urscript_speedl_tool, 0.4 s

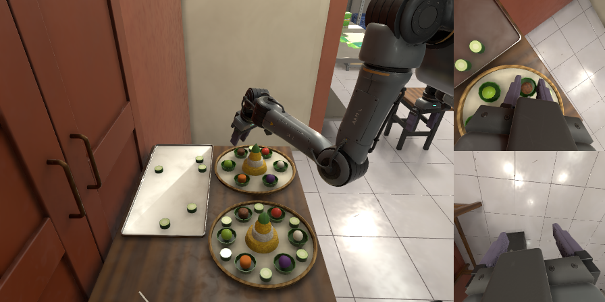R 817 611 1111, 0 100 0, 97 0 24, 94. L 43 586 963, -27 92 30, 73 -1 68, 34. Base. Camera 1462, 0 55 83, 100 0 0

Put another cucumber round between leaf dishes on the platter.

speedl(in_tool([0.000, 0.000, 0.000, 0.00, 0.00, 0.00]), a=5) # right
rq_move(0) # right
speedl(in_tool([0.088, -0.210, 0.057, 0.08, -0.49, -0.35]), a=5) # left
rq_move(141) # left
set_base([0.000, 0.000, 0.000])
